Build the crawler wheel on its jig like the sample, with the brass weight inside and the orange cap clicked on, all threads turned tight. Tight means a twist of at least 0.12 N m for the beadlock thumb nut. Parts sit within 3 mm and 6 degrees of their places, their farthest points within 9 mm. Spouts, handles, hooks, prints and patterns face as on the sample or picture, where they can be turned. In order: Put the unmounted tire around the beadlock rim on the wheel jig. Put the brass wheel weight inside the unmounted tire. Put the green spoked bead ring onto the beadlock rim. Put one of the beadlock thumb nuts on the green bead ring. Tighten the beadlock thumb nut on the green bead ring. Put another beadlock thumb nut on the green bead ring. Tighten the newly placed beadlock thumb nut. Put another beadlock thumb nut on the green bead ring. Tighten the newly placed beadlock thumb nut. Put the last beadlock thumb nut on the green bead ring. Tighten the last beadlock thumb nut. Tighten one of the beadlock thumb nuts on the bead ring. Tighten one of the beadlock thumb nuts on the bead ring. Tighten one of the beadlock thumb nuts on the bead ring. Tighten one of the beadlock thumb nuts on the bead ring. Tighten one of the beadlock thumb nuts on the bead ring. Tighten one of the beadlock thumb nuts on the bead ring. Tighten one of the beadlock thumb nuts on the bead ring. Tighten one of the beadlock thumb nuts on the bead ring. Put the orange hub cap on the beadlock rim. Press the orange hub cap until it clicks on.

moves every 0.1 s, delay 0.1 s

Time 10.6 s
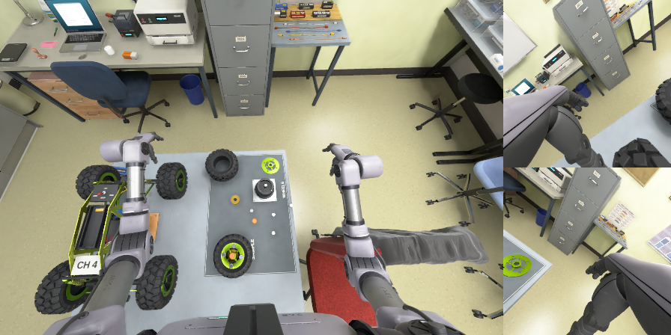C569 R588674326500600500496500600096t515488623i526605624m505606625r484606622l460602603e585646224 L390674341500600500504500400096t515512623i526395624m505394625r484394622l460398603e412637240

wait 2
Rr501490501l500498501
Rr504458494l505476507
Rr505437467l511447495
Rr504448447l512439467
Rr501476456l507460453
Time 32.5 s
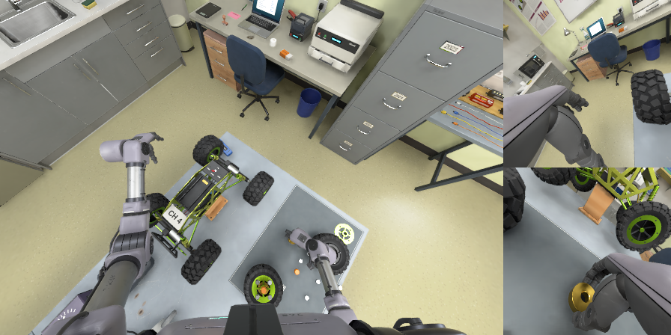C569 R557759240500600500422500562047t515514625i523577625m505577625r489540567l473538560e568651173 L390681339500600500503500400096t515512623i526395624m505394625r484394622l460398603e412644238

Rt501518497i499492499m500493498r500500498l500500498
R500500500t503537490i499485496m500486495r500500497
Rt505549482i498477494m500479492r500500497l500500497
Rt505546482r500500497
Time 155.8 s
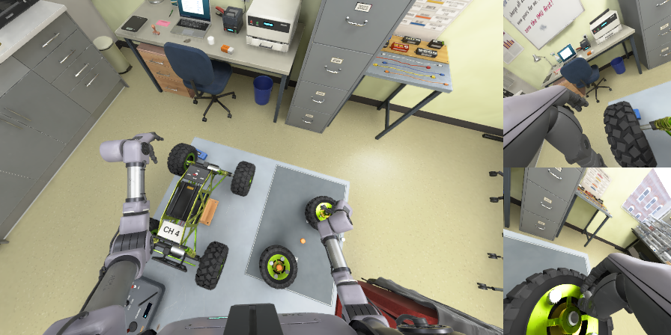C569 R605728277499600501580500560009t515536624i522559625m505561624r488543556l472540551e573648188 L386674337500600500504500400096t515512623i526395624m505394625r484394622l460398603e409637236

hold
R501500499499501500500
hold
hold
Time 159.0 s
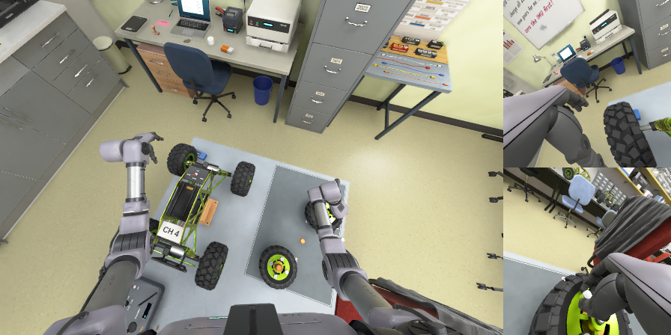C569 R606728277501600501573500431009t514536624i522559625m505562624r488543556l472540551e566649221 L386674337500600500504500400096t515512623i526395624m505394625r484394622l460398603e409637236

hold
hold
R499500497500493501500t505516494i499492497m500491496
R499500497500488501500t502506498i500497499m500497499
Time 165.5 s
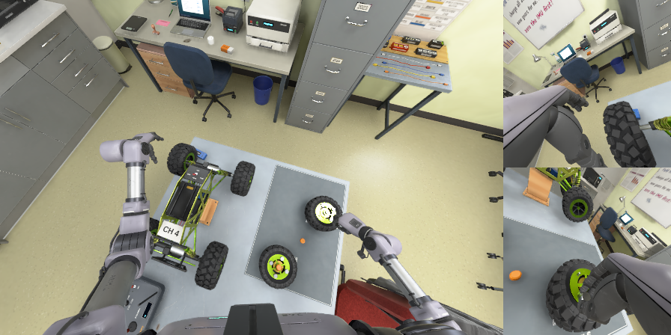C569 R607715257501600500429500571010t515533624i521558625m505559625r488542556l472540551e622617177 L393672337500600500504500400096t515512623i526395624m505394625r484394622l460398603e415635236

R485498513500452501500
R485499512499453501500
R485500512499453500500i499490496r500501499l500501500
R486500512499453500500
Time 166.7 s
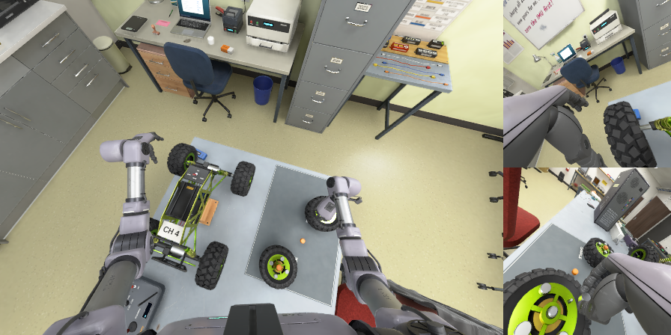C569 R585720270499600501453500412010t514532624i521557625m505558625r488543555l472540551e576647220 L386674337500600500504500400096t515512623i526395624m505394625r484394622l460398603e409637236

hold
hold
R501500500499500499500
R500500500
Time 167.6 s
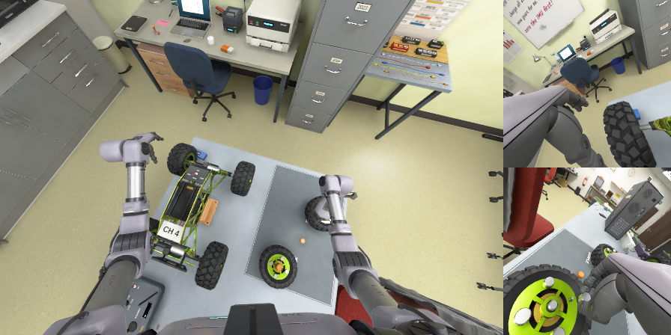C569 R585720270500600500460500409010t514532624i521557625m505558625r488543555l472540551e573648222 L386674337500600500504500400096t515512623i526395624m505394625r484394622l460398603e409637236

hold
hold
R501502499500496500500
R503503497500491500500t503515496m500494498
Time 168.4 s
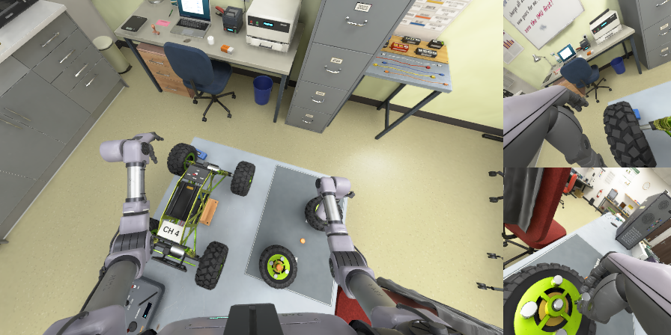C569 R587724268500600500478500402010t515532624i521557625m505558625r488543555l472540551e570648222 L386674337500600500504500400096t515512623i526395624m505394625r484394622l460398603e409637236

R501510500
R500507500
R500504500
hold
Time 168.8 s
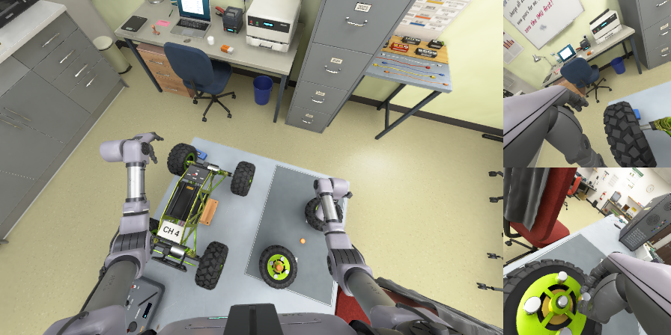C569 R588727268500600500479500402010t515532624i521556625m505558625r488543555l472540551e569648224 L386674337500600500504500400096t515512623i526395624m505394625r484394622l460398603e409637236

hold
R499502500500508500500
R499502500500518500500
R500502500501535500500
R500502500501550500500
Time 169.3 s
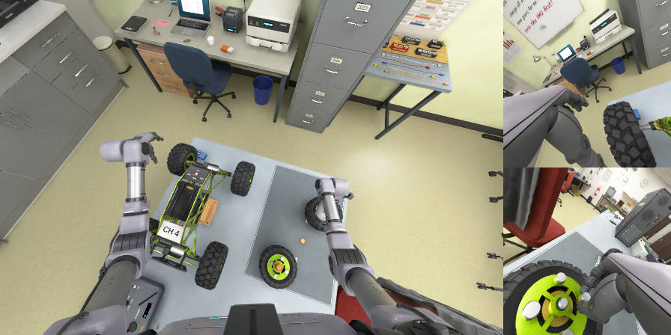C569 R587727268500600500464500407010t515532624i521557625m505558625r488543555l472540551e574647223 L386674337500600500504500400096t515512623i526395624m505394625r484394622l460398603e409637236

R500502500500558500500
R500502500500560501500
R500502500501560501500
R500502499501561501500
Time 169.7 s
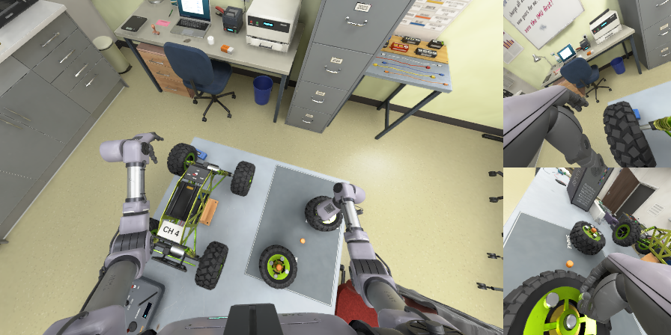C569 R587727268501600500408500460010t515533624i521557625m505559625r488543555l472540551e590643210 L386674337500600500504500400096t515512623i526395624m505394625r484394622l460398603e409637236

R500502500500560501500
R500502500500560501500
R500502500501560500500
R500502499501559500500
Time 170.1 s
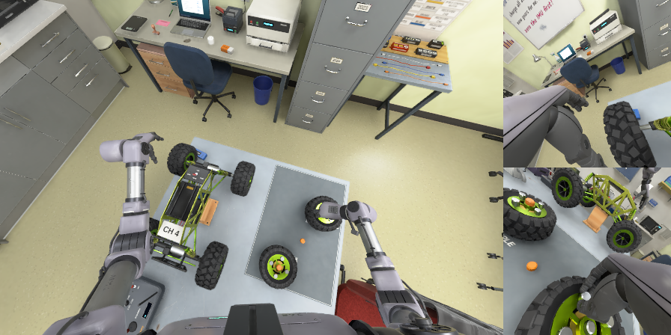C569 R587727268500600499409500541010t515533624i521557625m505559625r488543555l472540551e597638190 L386674337500600500504500400096t515512623i526395624m505394625r484394622l460398603e409637236

R500503499501557500500
R501503499501555500500
R501502499501551500500
R501502499500547499500
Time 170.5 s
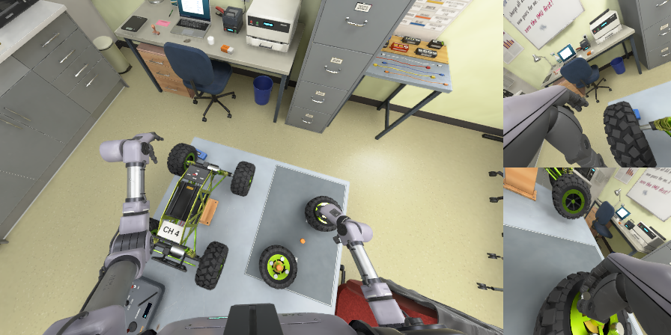C569 R587727268499600500464500593010t516533624i521558625m505559625r488543555l472540551e586640176 L386674337500600500504500400096t515512623i526395624m505394625r484394622l460398603e409637236

R500502499500545499500
R500502499500544499500
R500503499500545499500
R500503499500546499500
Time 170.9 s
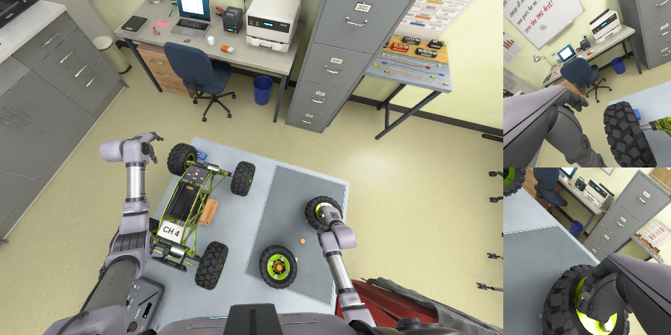C569 R587727269499600500526501597010t516533624i521558625m505558625r488543555l472540551e569644173 L386674337500600500504500400096t515512623i526395624m505394625r484394622l460398603e409637236

R500502499500552500500
R500502499500558500500
R501503499500561499500t501514496i499489496
R500502499500560499500
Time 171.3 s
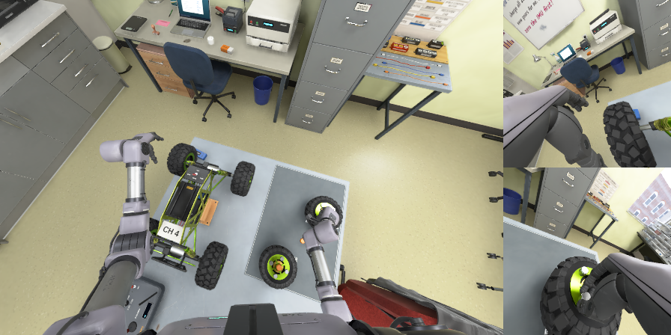C569 R593725268499600500583501555010t515533624i521557625m505558625r488543555l472540551e562647181 L393672337500600500504500400096t515512623i526395624m505394625r484394622l460398603e415635236

R500502498499561499500
R500502498499560500500
R500502498499560500500
R500502498499559500500
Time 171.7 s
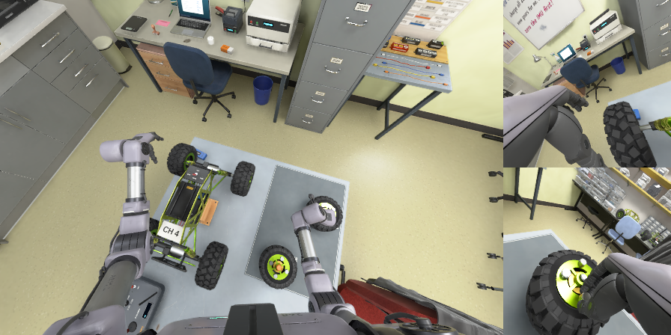C569 R593725268500600501597501474010t515532624i521557625m505558625r488543555l472540551e558650200 L393672337500600500504500400096t515512623i526395624m505394625r484394622l460398603e415635236

R499502498499559500500
R499502499499554501500t501509498i500494498m500497499
R499502499499542501500t500502500i500499500m500499500
R498502499499522501500t500499500i500501500m500501500
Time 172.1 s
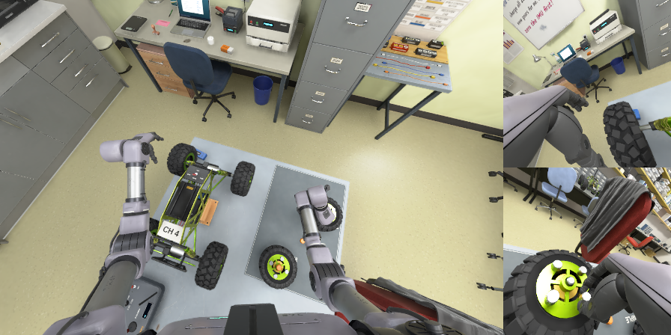C569 R594725268500600501552501414011t514532624i521557625m505559625r488543555l472540551e564649216 L393672337500600500504500400096t515512623i526395624m505394625r484394622l460398603e415635236

R498501499499502501500t501499500
R498500500499481500500t501501500m500499500
R498500500500461500500t501501500m500499500
R498500500500448500500t500498500i500502500m500503500
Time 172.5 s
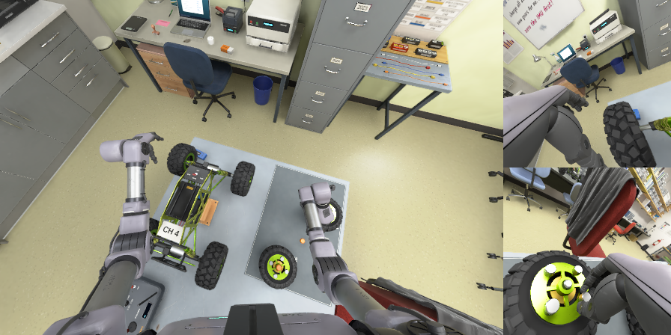C569 R594725268500600500552500414014t515530625i521558625m505560625r488543555l472540551e563649216 L393672337500600500504500400096t515512623i526395624m505394625r484394622l460398603e415635236

R498499499500442500500t500493499i501508499m500508499r500499503l500499502
R498499499501441500500t500493499i501509499m500508499r500499505l500499504
R499498499501439500500t500496500i501508500m500505500r500499505l500499504
R500498499501440500500t500501501i500502501r500499505l500499505
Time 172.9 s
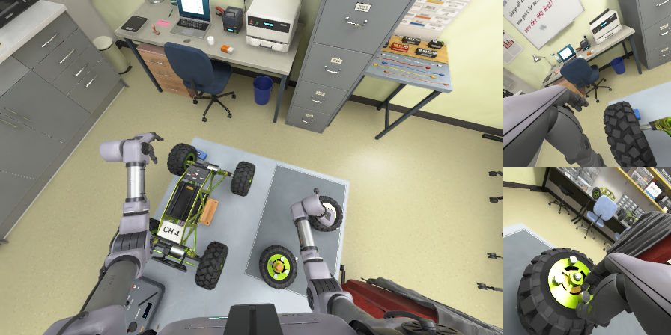C569 R587727269499600500599501483027t515525624i522566624m505567625r488542559l472539554e552651194 L386674337500600500504500400096t515512623i526395624m505394625r484394622l460398603e409637236

R500499500501440500500m500499501r500499505l500499504
R500500499501440500500t500502500m500499500r500499504l500499504
R500500499502441500500r500499503l500499502
R499499499502442500500r500499502
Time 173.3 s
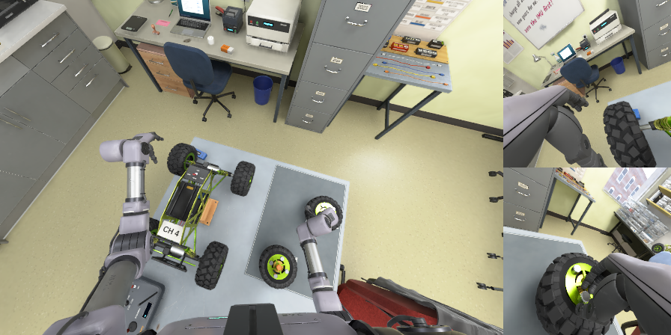C569 R587727269500600499578501562024t515527625i522567625m505566625r489541565l473538559e561646177 L386674337500600500504500400096t515512623i526395624m505394625r484394622l460398603e409637236

R500499500501448501500
R500499500501452501500
R501499500501455501500
R501499499501456501500
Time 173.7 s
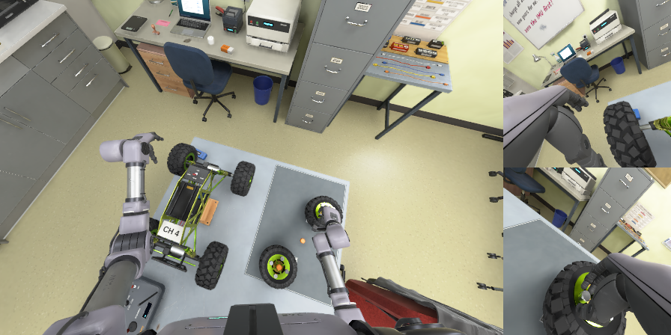C569 R587727268500600500517500599025t515527624i522567625m505567625r489540566l473538559e575642173 L386674337500600500504500400096t515512623i526395624m505394625r484394622l460398603e409637236

R501499500500456501500
R500499500500453501500
R499498501500450501500
R500498500500446501500
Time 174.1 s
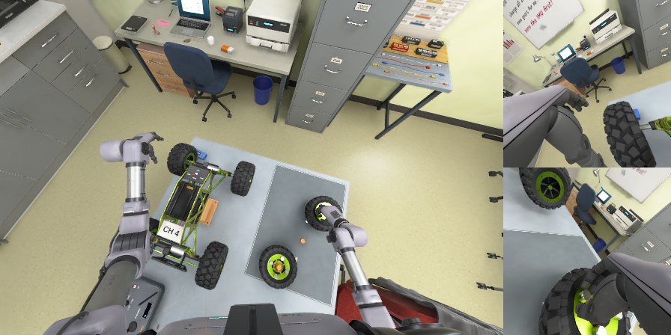C569 R587727268501600500455501589025t515527624i522567625m505567625r489540566l473538559e592638179 L386674337500600500504500400096t515512623i526395624m505394625r484394622l460398603e409637236

R500498500500443501500
R500498501500441502500
R500498501499440502500
R500498501499440501500
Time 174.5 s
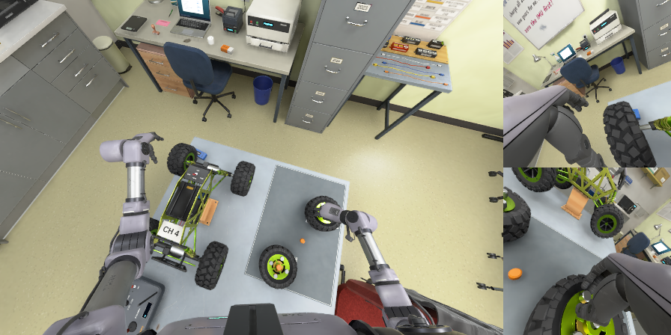C569 R593725267501600501405501531025t515527624i522567625m505567625r489540566l473538559e603637196 L393672337500600500504500400096t515512623i526395624m505394625r484394622l460398603e415635236

R500499501499440501500
R500500501499440500500
R499500501499441500500t500501500i500499500
R499500501499441500500t500503500i500495500m500496500
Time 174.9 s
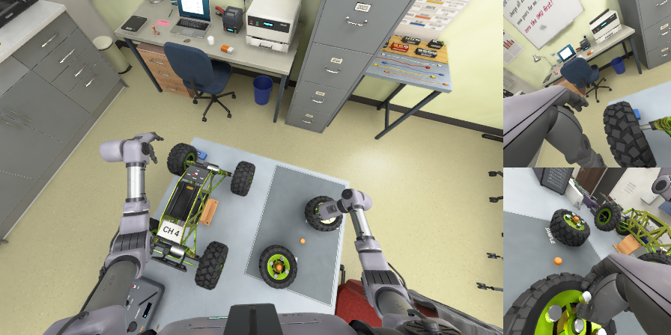C569 R588727268500600501413501450024t516528624i522567625m505567625r489540566l473538559e585645216 L386674337500600500504500400096t515512623i526395624m505394625r484394622l460398603e409637236

R500501501499441499500t499504500
R499501501499451499500i499494500m500496500
R499501500499465499500t500504500i499494500m500495500
R500500500499482499500t500499500i499494500
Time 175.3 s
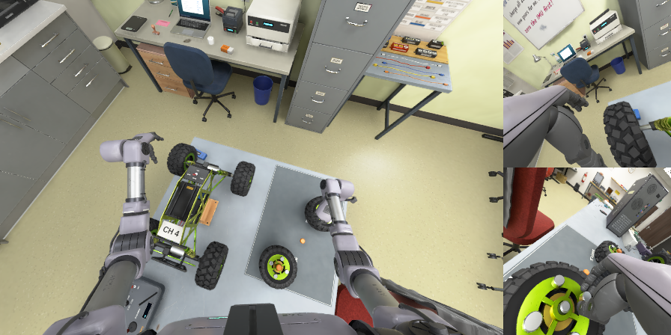C569 R587728268499600501469501405016t515531624i522561626m505562625r489540566l473538559e571648223 L386674337500600500504500400096t515512623i526395624m505394625r484394622l460398603e409637236

R500500500499493499500i499494500m500495500
Rt500502499i500498499m500500499
Rt501511497i500496498m500498498r500500499l500500499
Rt501517495i500494497m500495497r500500497l500500497
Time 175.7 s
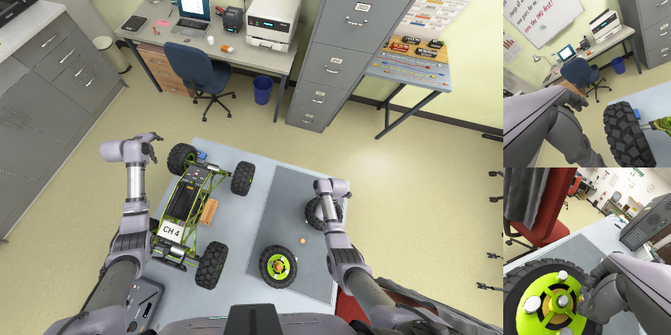C569 R587728268500600500479500402013t515531624i521558626m505560625r489540566l473538559e569648224 L386674337500600500504500400096t515512623i526395624m505394625r484394622l460398603e409637236

R500500501500506500500t501518495i499492497m500493497
R499500500500514500500i499491497r500500497
R499500500500530500500r500500497l500500498
R499500499500546500500t502515495m500493497l500500498
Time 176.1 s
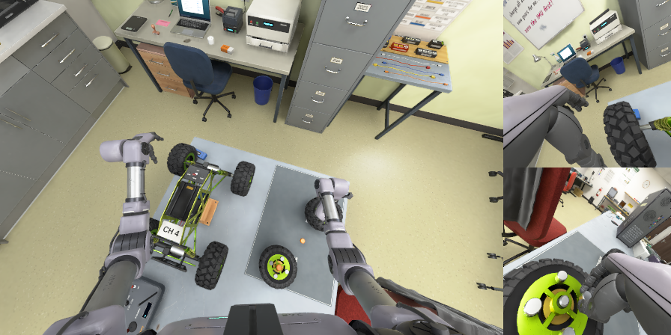C569 R587728268500600500467500406010t515534624i521558625m505559624r489540563l473538556e573647224 L386674337500600500504500400096t515512623i526395624m505394625r484394622l460398603e409637236

R499500499500556501500r500500497l500500498
R499500499500558501500r500501497l500501498
R499500499501558501500
R499500500501558501500r500501497l500501498
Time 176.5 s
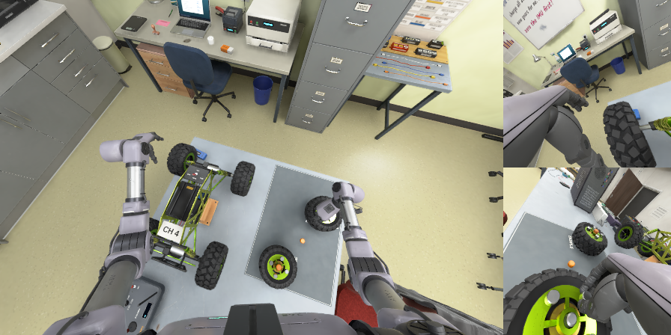C569 R593726267501600499410500457010t515534624i521558626m505559624r488541559l473538554e595642211 L393672337500600500504500400096t515512623i526395624m505394625r484394622l460398603e415635236

R499500500501558501500
R499500500501560500500
R499500500501559500500r500501499l500501499
R499500500501559500500
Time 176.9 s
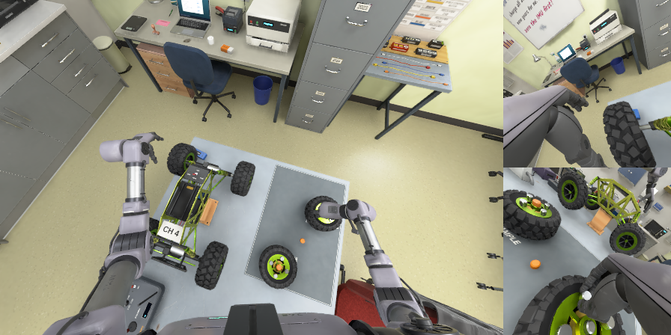C569 R593726267500600499407501537010t515534624i521558626m505559624r488541556l473539552e603637191 L393672337500600500504500400096t515512623i526395624m505394625r484394622l460398603e415635236

R500500500501556500500
R500501500501554499500
R500501500501551499500
R500500500501547499500
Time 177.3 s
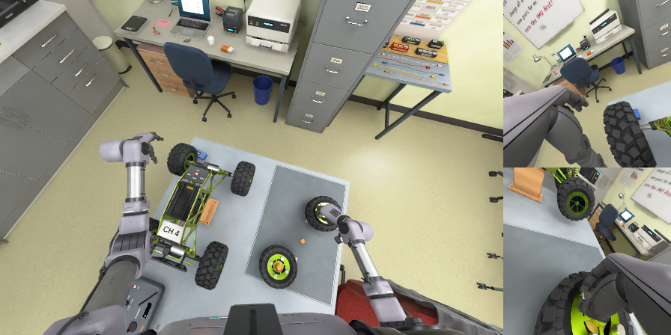C569 R587728268499600499460501592010t514534624i521558626m505559624r488542556l472540551e587640177 L386674337500600500504500400096t515512623i526395624m505394625r484394622l460398603e409637236

R500500500501544499500
R500500500501544498500
R500500500500543498500
R500500501500544498500
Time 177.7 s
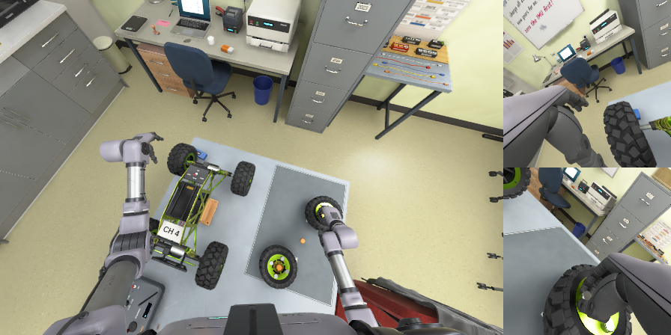C569 R586728268498600500522500597010t515534624i521558626m505559625r488542556l472540551e571644173 L386674337500600500504500400096t515512623i526395624m505394625r484394622l460398603e409637236

R500500501499549498500
R500500500500555499500
R501500500500558499500
R501501500500559499500
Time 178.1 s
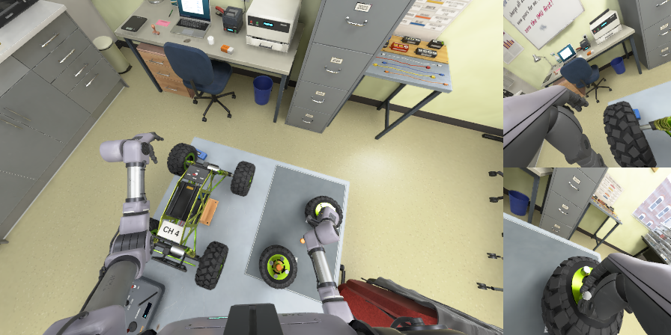C569 R587728269499600501580501560010t514534624i521558626m505559624r488542556l472540551e557648181 L386674337500600500504500400096t515512623i526395624m505394625r484394622l460398603e409637236

R501500500499559499500
R501500500499560500500
R501500500498560500500
R501500500498560500500
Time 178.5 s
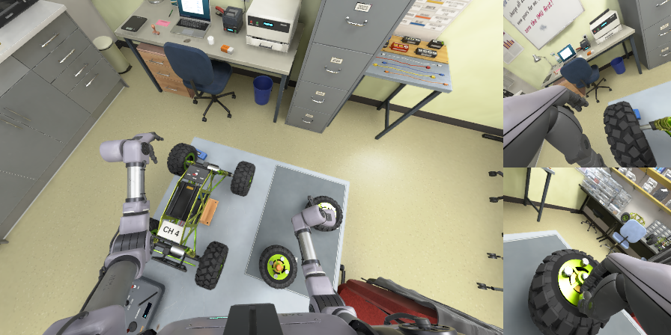C569 R587728269499600502598501481010t514534624i521558626m505559624r488542556l472540551e552651199 L386674337500600500504500400096t515512623i526395624m505394625r484394622l460398603e409637236

R500500499498560500500
R500500499499556500500t502511496i499493497m500495498r500501500
R500500499499544501500t501504499i500497499m500498499r500501500
R500500500499528501500t500499500i500501500m500501500r500499500
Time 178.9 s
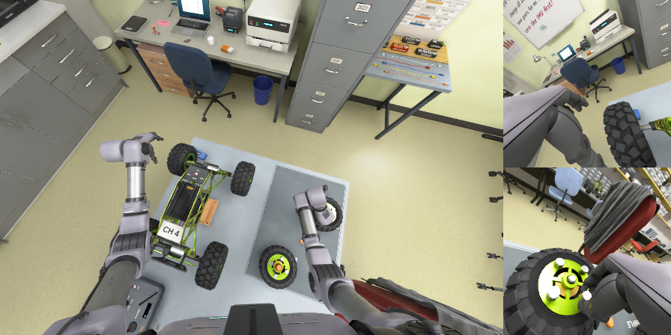C569 R587728269501600501554501416010t515533624i521558625m505559624r488543556l472540551e557651217 L386674337500600500504500400096t515512623i526395624m505394625r484394622l460398603e409637236

R499499500499506501500r500499500
R499499500499487500500
R499499500500466500500
R499499500500451500500t500498500i500502500m500502500
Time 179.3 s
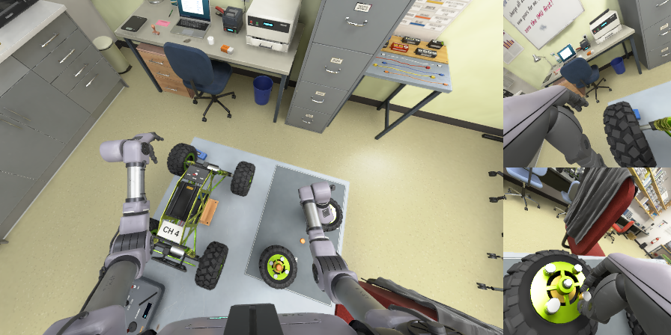C569 R587728269500600500553500415013t515532624i522560626m505561625r488542556l472540551e556651215 L386674337500600500504500400096t515512623i526395624m505394625r484394622l460398603e409637236

R499498500500442500500t500494500i501507500m500506500r500500502l500499502
R499498500500439500500t500493500i501509499m500507500r500499505l500499504
R499498500501441500500t500496500i501506499m500504500r500498506l501498505
R500498499501441500500t500499500i500502499r500498506l500499505
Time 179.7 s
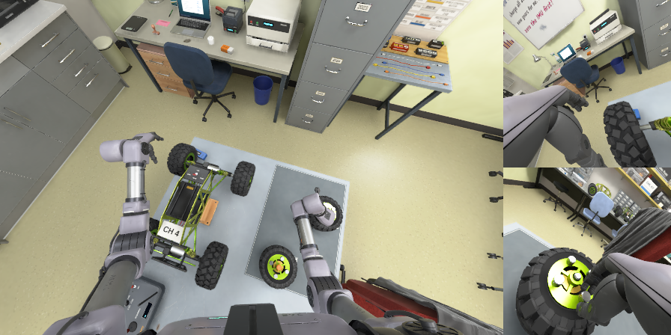C569 R587727269499600499598501478025t515526624i522567625m505567625r488541559l473539554e552651196 L386674337500600500504500400096t515512623i526395624m505394625r484394622l460398603e409637236

R500498499501440499500t500501500r500499505l500499504
R500499499501440499500i500499500
R499499499501441500500r500500502
R500499500501440501500i500499501l500500501
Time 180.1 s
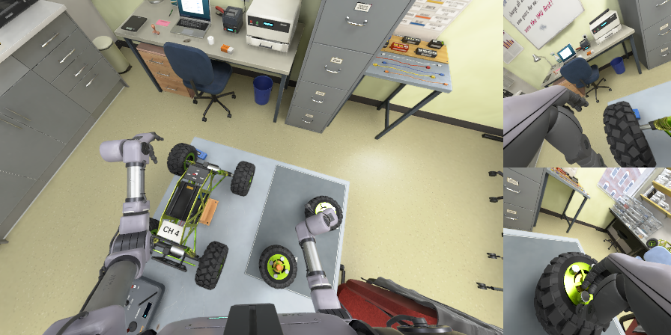C569 R586727269500600499582501557025t515527624i522567625m505567625r489540565l473538559e559647178 L386674337500600500504500400096t515512623i526395624m505394625r484394622l460398603e409637236

R500499499501446501500m500500501
R501498500502450500500
R501499499501452500500
R501499500501454500500
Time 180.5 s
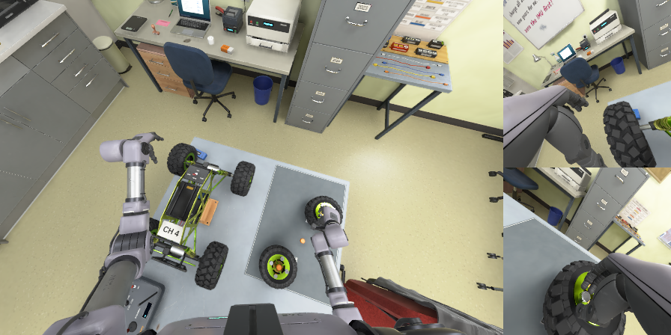C569 R586727268500600499522500597025t515527624i522567626m505567625r489540566l473538559e574643173 L386674337500600500504500400096t515512623i526395624m505394625r484394622l460398603e409637236

R500499500501454501500
R500499500500453501500
R501499500500449501500
R501498501500446501500
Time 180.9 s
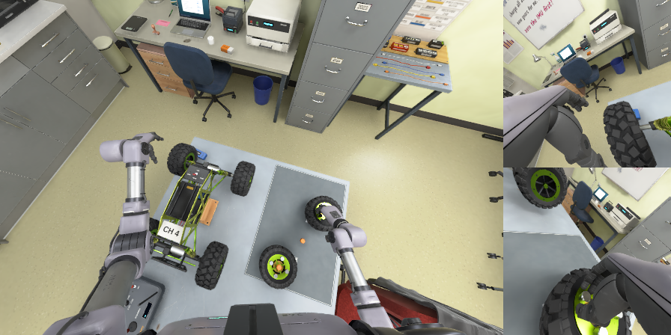C569 R587727268500600499459501591025t515527624i522567626m505567626r489540566l473538560e591638179 L386674337500600500504500400096t515512623i526395624m505394625r484394622l460398603e409637236

R501498501501443501500
R500498501501440501500
R500499501500440501500
R500499501499441501500
